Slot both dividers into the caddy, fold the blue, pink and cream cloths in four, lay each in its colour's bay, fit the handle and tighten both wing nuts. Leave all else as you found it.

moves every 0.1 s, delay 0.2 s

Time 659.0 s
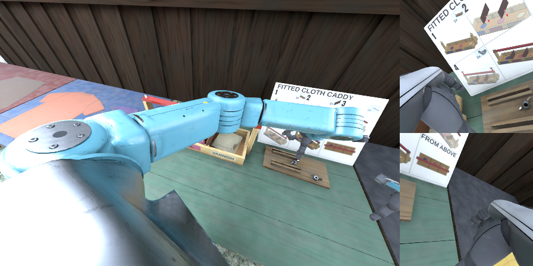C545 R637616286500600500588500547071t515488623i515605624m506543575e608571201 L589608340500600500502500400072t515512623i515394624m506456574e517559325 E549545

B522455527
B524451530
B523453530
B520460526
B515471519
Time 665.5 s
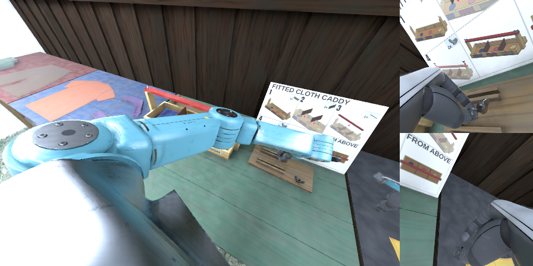C545 R636616287500600500589500547005t515532624i516561625m506543574e607571202 L587630340500600500499500400000t515460624i516446626m506455564e516569321 E549545

R465517532 L477463523499531500500
R460519536 L474461525500534500500
R458520538e476507538 L474461526500535500500e445475533
R459521537e474505538 L475461526499536500500
R463518534 L475462526499536501500
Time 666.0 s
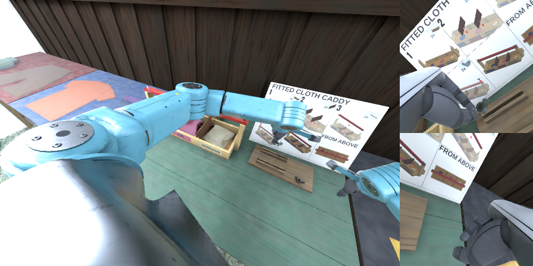C545 R619624302500600500589500547005t515532624i516561625m506543574e601575214 L577611351500600501451501413000t515460624i516446626m506455564e495561340 E549545

R472514526 L475462527499536501500
R481509517 L475461527499536500500
R491505508 L476462526499534499500
L478464524500532499500
R500500500 L483472519500526500500
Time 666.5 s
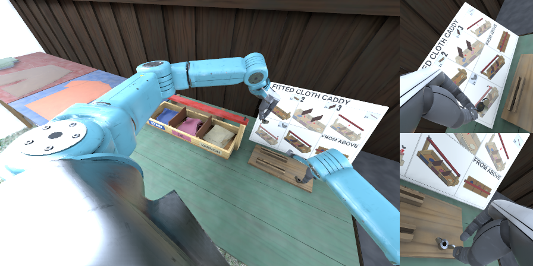C545 R604632316500600500589500547005t515532624i516561625m506543574e588577230 L563591365499600500408500461000t515460624i516446626m506455564e470550350 E549545

L488480513500518500500
L494490506500509500500
L498497502500503500500
hold
hold
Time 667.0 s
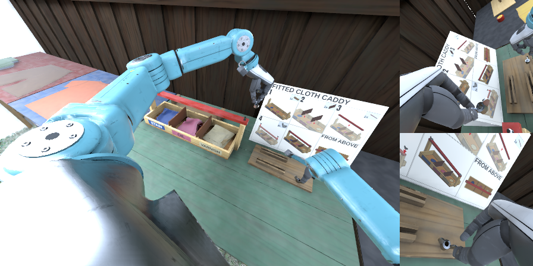C545 R604632316500600500589500547005t515532624i516561625m506543574e587578231 L556580372501600500400501494000t515460624i516446626m506455564e465546351 E549545

hold
hold
hold
L499501501
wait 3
R500505500
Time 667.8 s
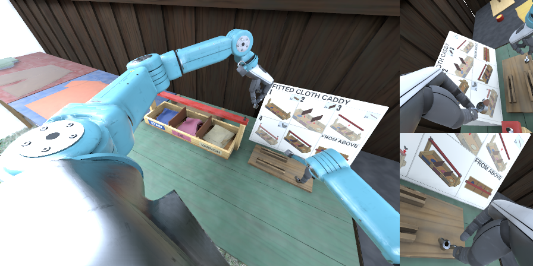C545 R604632316500600500588500547005t515532624i516561625m506543574e587578231 L556580372501600500400501494000t515460624i516446626m506455564e465546351 E549545

R499509500
R499511501
R500511500
R500511500
R500509500
hold
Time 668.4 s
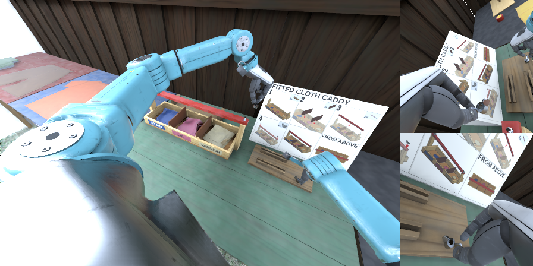C545 R604635316500600500589500547005t515532624i516561625m506543574e586579231 L556580372500600500400500494000t515460624i516446626m506455564e465546351 E549545

hold
hold
Rt500504500i500497500
R500500500
Rt500504500i500496500
Rt500504500i500496500
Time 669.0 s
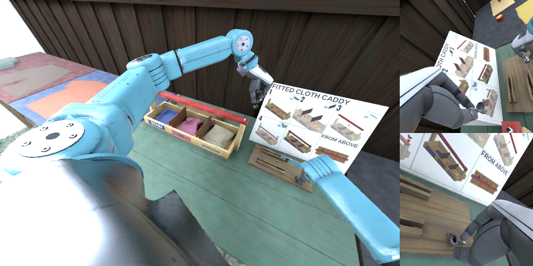C545 R604638316500600500588500547004t515533624i516561625m506543574e585580231 L556580372500600500400500494000t515460624i516446626m506455564e465546351 E549545

hold
Rt500503500i501496500
Rt500503500i501496500
Rt499504500i500497500
Rt500501499i500498499
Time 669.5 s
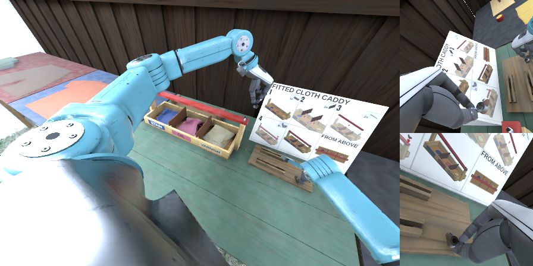C545 R604638316500600500588500547000t515538624i516556625m506543574e585580231 L556580372500600500400500494000t515460624i516446626m506455564e465546351 E549545

Rt501504498i501495498m500500498
Rt501505498i501493498m500500497
Rt501506498i501494498m500500497
Rm500500497
Rm500500497
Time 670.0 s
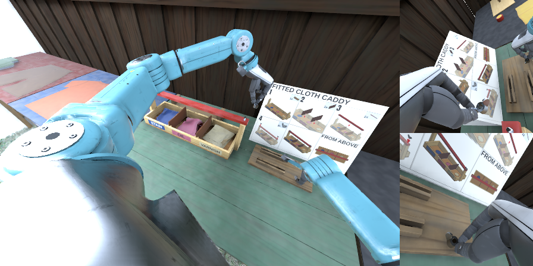C545 R604638316500600500588500547000t516539624i517554625m506543573e585580231 L556580372500600500400500494000t515460624i516446626m506455564e465546351 E549545

Rm500500497
Rm500500497
hold
Rm500500497
hold
R500497500
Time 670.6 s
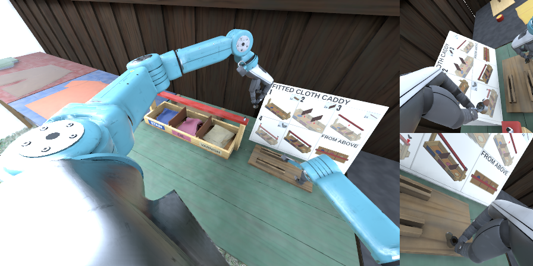C545 R604638316500600500588500547000t516539624i517553625m506543567e585580231 L556580372500600500400500494000t515460624i516446626m506455564e465546351 E549545

R500493500m500501499
R500487500
R501481499
R504476496500501500500
R509474490500504500500e514489494
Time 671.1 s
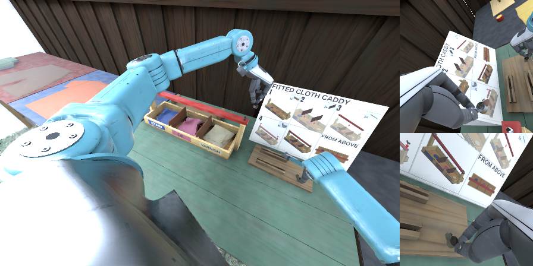C545 R604634316500600500588499547000t516539624i517553625m506544565e586579231 L556580372500600500400500494000t515460624i516446626m506455564e465546351 E549545

R517472482500509500500
R527470474499513501500
R533468468499515501500
R534467466500517500500
R534466465500517500500
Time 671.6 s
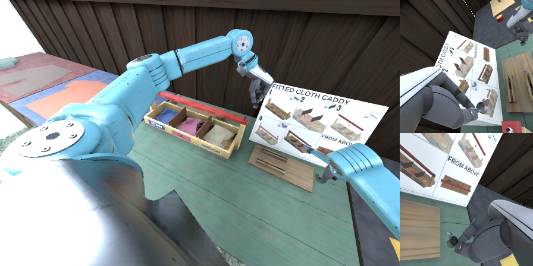C545 R611621309500600500593500536000t516539624i517553625m506544565e594574226 L556580372501600500400501494000t515460624i516446626m506455564e465546351 E549545

R535466465499517500500e518483483
R535466465499517500500
R535465465499517500500
R535465465500517500500
R535466465500517500500
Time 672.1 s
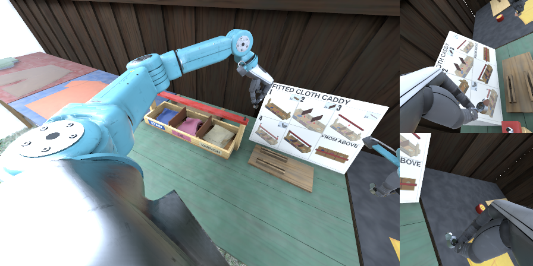C545 R631601288500600500600500503000t516539624i517553625m506544565e603567216 L556580372500600500400500494000t515460624i516446626m506455564e465546351 E549545

R533467467499517500500
R531469469499516500500
R526475474500513500500e507482492
R519482481500509500500
R511489489499505499500
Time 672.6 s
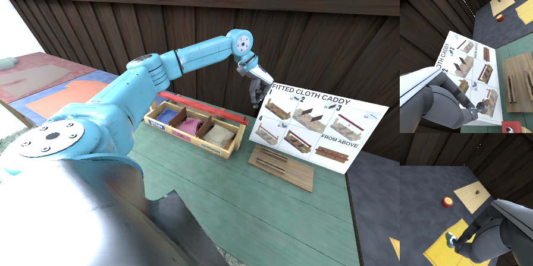C545 R647585272500600500597500475000t516539624i517553625m506544565e609558210 L556580372501600500400501494000t515460624i516446626m506455564e465546351 E549545

hold
hold
R500500500500500500500
hold
B499503501
B498510505
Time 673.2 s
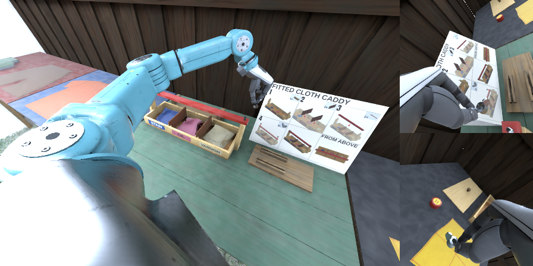C545 R652580267500600500594500467000t516539624i517553625m506544565e610554208 L556580372500600500400500494000t515460624i516446626m506455564e465546351 E549545

B496520511
B494530518
B491540523
B489547527
B488553531
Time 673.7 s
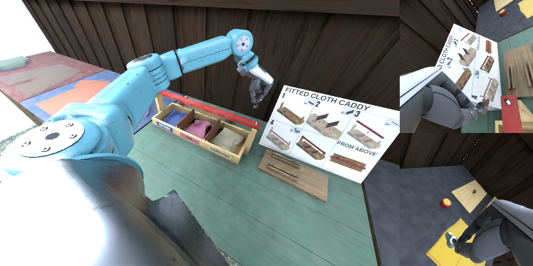C545 R652580267500600500594500467000t516539624i517553625m506544565e611554206 L556580372500600500400500494000t515460624i516446626m506455564e468546350 E549545

B487558534
B486562535
B485564536
B485564537
B486561536
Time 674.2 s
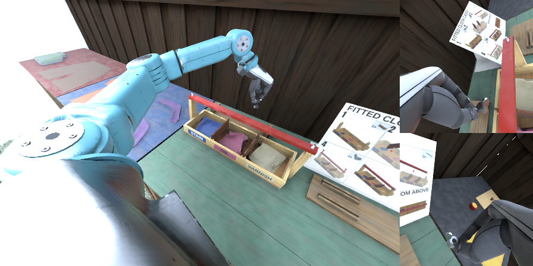C545 R652580267500600500594500467000t516539624i517553625m506544565e613554204 L556580372500600500400500494000t515460624i516446626m506455564e470546348 E549545

B487558534
L501500499500500501500 B488553531
B489546527
L501499499 B491539522
B494530517
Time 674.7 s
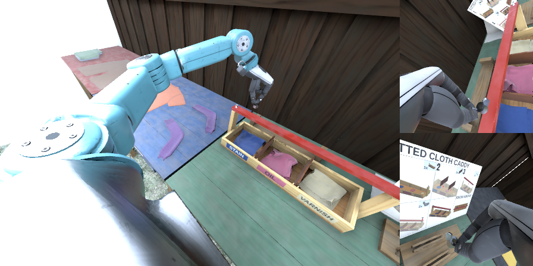C546 R652580267500600499594499467000t516539624i517553625m506544565e612554205 L556580372500600500400500494000t515460624i516446626m506455564e469546349 E549545

B496520512
B498510506
hold
hold
hold
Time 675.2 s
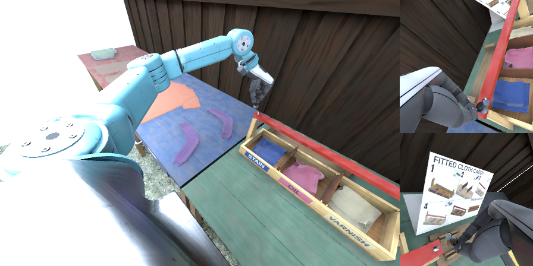C546 R652580267501600500594499467000t516539624i517553625m506544565e611554208 L556580372500600500400500494000t515460624i516446626m506455564e466546350 E549545

hold
hold
E492500
E468500
E436500
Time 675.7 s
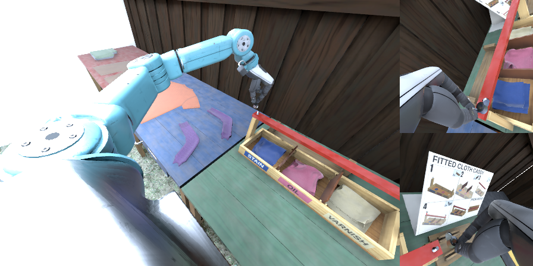C545 R652580267500600500594500467000t516539624i517553625m506544565e610554208 L556580372500600500400500494000t515460624i516446626m506455564e466546350 E549545

E403500
E379500
E368500
E371500
E389500
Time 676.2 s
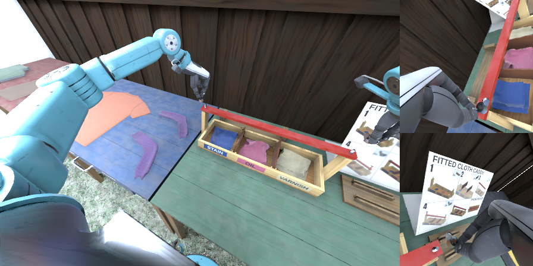C545 R622580328500600500599500510000t516539624i517553625m506544565e609554257 L490580382500600500413500452000t515460624i516446626m506455564e417546324 E524545

E418500
hold
hold
hold
hold
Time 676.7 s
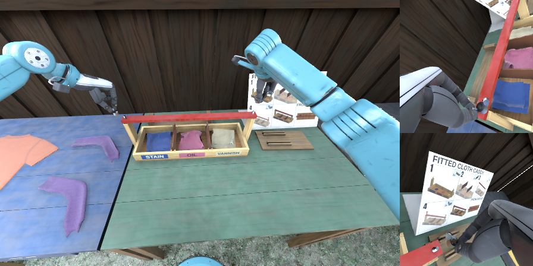C545 R560580374500600500583500556000t516539624i517553625m506544565e583554305 L418580359500600500446500416000t515460624i516446626m506455564e383546273 E496545

hold
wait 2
R498508501502500499500 L498503508501500499500
R496515502504500497500 L496506517502500497500
R497518502504501497500 L496510523502501496500
R498516501 L495512525502501496500
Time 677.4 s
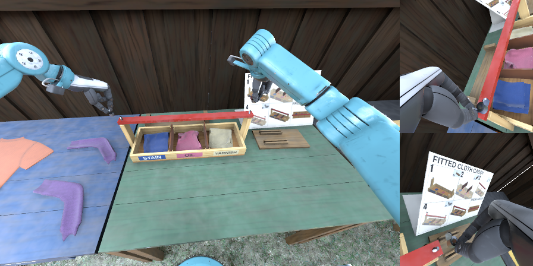C545 R558581375501600501582499558000t516539624i517553625m506544565e582555306 L416580359500600501447501415000t515460624i516446626m506455564e383546272 E495545

R500510500501500500500 L496514519502500497500
L498514510502500498500
L499509504
hold
hold
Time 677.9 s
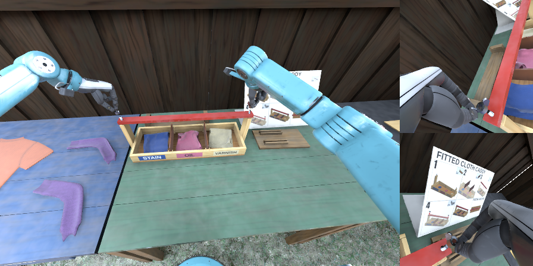C545 R557587375503600505582494557000t516539624i517553625m506544565e582559305 L415587369507600503446506416000t515460624i516446626m506455564e389550278 E495545

hold
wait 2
L501499500
R501500500
hold
hold
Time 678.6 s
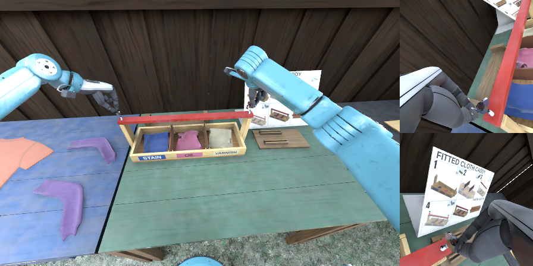C545 R557587375503600505582494557000t516539624i517553625m506544565e582559305 L415587369507600504447507416000t515460624i516446626m506455564e389550278 E495545

hold
R500504500 L501504499
R500508500501500499500 L502508499
R500509500 L501509500
R500508500 L500508500
R500508500 L500508500
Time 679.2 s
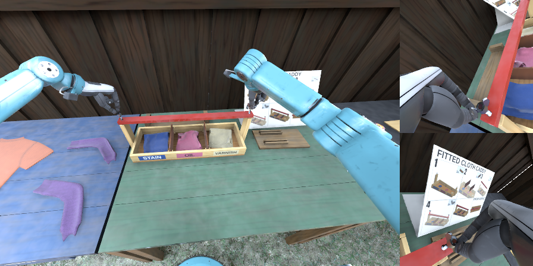C545 R558589375504600506582493557000t516539624i517553625m506544565e582560305 L415590369507600504446507416000t515460624i516446626m506455564e389551278 E495545

R500508500 L500508500
R500507500 L500508500
R500507500 L500506500
L500503500
hold
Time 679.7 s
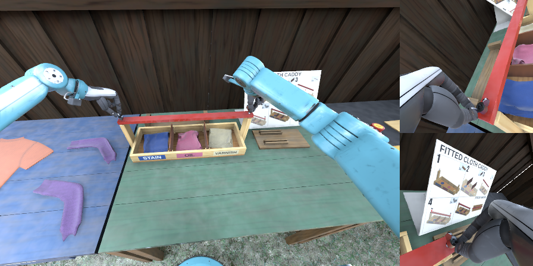C545 R558593375504600506582493557000t516539624i517553625m506544565e582562304 L415594369507600504446507416000t515460624i516446626m506455564e389553278 E495545

hold
Rt501504499i501496499 Lt502495498i501505498
Rt500501500i500499500 Lt500498500i500502500
Rt500499500i500501500 Lt500501500i500499500
Rt500499500 Lt500501500i500499500
Rt500498500i500502500 L500501500t500502500i500498500
Rt500497500i499503500 Lt500503500i499496500
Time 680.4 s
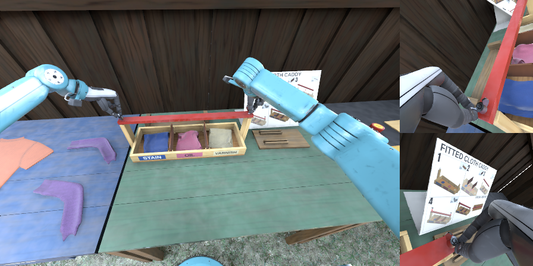C545 R558594376504600506582493557000t515538624i517555626m506544565e582563304 L415594369507600504446507416000t515461625i516445626m506455564e389554278 E495545

Rt500494500i499506500m500500501 Lt500506500i499491499m500500502
Rt500494500m500501503 Lt500506500i498486499m500501505
Rt500497500i499504500m500501504 Li499490499m500501507
Rm500499507 Li500497500
R500499500t500498500i500503500m500498505 L500499500t500503500i500501500m500501504
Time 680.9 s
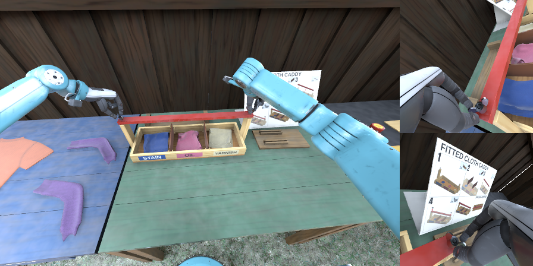C545 R558594375504600506582493557005t515532624i516560625m506545567e582563304 L415594369507600504446507416006t515467624i515437625m506456568e389554278 E495545

R500492500t500496500i500505500m500499504 L500492500t500504500i500500499m500500502
R500485501500498501500t500497500i500503500m500500502 L501485500500497501500t501503500i500500499m500500502
R498488503502485507500t500495500i499505500 L504487497499485506500t501505500i500496500m500500502
R497495506505470513500m500500501e539504484 L508495494498473511500
R497499506505461513500i500503500 L511498494498465510500
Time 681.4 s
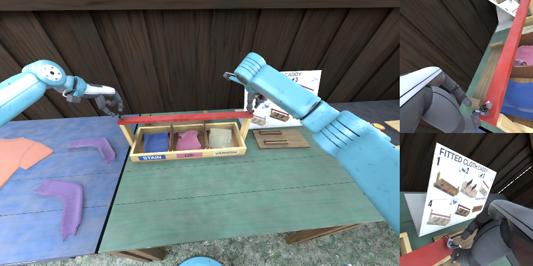C545 R557590376502600506580495560010t515529624i516565625m506544574e583561304 L416590369505600504450506414010t515471624i515435625m507457573e389552277 E495545

R498499504500453503500 L506498497498457499500t500501500
R497499503496447492500 L499499500500451488500
R495499502498444485500 L495501500503449484500
R496500501501444482500t500502500i500498500 L497501499506449484500t500499500
R498500499504445482500t500505499i500494499m500500499 L500500497508449486500t500494499i500505499m500500499
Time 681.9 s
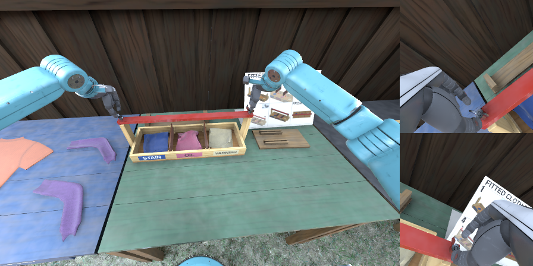C545 R555589378494600501512500599015t515526624i516568625m506544574e598562297 L418589367504600501522500402015t515475624i515432625m507457574e387549277 E495545

R499500498507445484500t500502500i499498500m499500500 L501501497509448489500t500498500i500502500m500499500
R499501497509444488500t501506499i501494498m500500499 L501501497509447493500t500493499i500506499m500500499
R500501497510444491500t501511498i502489497m500500497e506498496 L502501498508447496500t500501500i500499500m500500501
R503501498509446495500t500498501i500502501m500500501 L503501499506449499500
R503501498507449497500i499506502 L504502499503452500500
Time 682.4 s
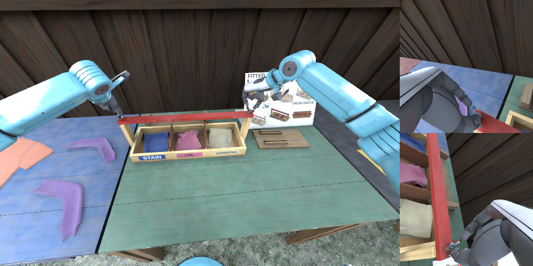C545 R555589378515597519421500562007t515531623i516562624m506544573e602559296 L418589366512595527592500461008t515470624i515436625m507457574e393553281 E495545

R501508499504466499500m500500502 L503509500501468500500
R499515500502489500500 L501516500500490500500
R498513500498517500500t500499500 L498513499499517500500e481503490
R498505501495538501500 L497505500498539500500e459499477
R498500501493549503500 L497500501495552501500e454495471
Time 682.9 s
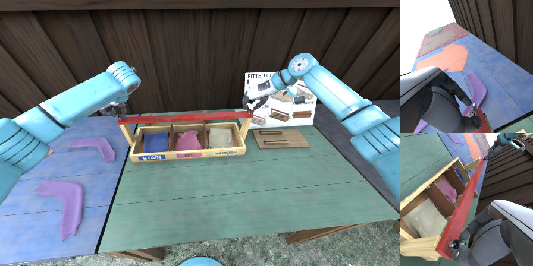C546 R555594377504594533401500511012t515528625i516565626m506544574e600560297 L418594366496594534599500512012t515472624i515434625m507457575e409556291 E495545

R499499502491553506500 L498500502492557503500
R499499503491555510500 L499499502490558506500t499498500i500501500m500500499
R500499503492555513500 L499499502490557509500t499492498i501507498m500500497
R502499502494554516500t502501500 L501499502491557513500t499487497i501512497
R502499501496554518500 L501498502493556516500t499488497i501511497m500500497e494490496
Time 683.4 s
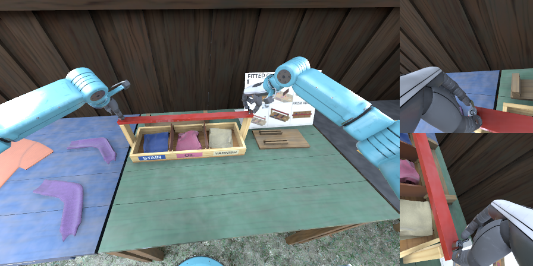C545 R555594378514598511440500580012t514527624i516566626m506544574e602560295 L418594367515597517575500433012t517472624i515434625m507457575e391554279 E495545

R502500500500554518500t503501500 L502498502497556518500t499491498i501506499m500500497
R502500498503554517500 L502499500501556518500t499496499i501504499m500500497
R501500497506553515500e488510503 L502499499504555516500t498498500i500501500m500500497
R499500497508552512500 L501500498506553514500t498501500i500499500m500500497
R499500497508550508500t503502500 L500500498508551511500t498502500i500499500m500500497
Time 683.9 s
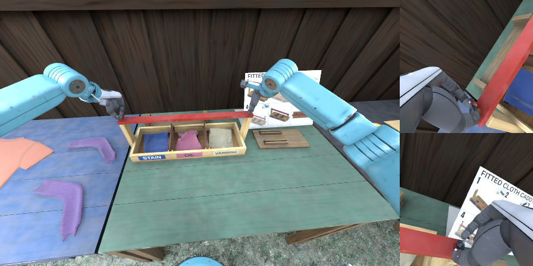C545 R556594378484598508543500590012t514527624i516566626m506544574e598565296 L418594367488599504472500404002t517465623i516440624m507457569e387551276 E495545

R498500498506548504500 L498501498508549507500t498503500i500498500m500500499
R497500498505546502500t503502500e458500517 L498500498507547505500t498504501i500499501m500500501
R497500499503541501500 L498500499505542503500i500499501m499500503
R496501500500536500500e465478516 L498500500503536501500m499500503
R496501500499533499500t503501500e470460518 L498501500501533500500t499501500
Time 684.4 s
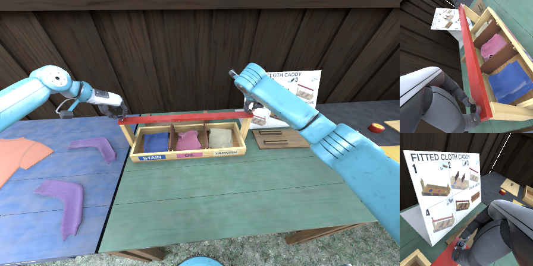C545 R555594378491594533597500525011t515528625i516566626m506544574e584569302 L418594366488595530408500461008t516469624i515436625m507457567e387553276 E495545

R500497500499514499500t502498500i499502500e494466509 L499499500500514501500t499501500i500500499m500500502
R503494500500484500500t502497499 L501497500499484501500t500503500i500499500m500500502
R505494499500463500500t501497499 L503495500499463501500t499504500i499497500m500500502e474497477
R504494499498455499500t500498500i500501500 L504493500497456498500m500500502e478492481
R502494501495453498500t498499501 L502493502495454496500i500498500m500500502
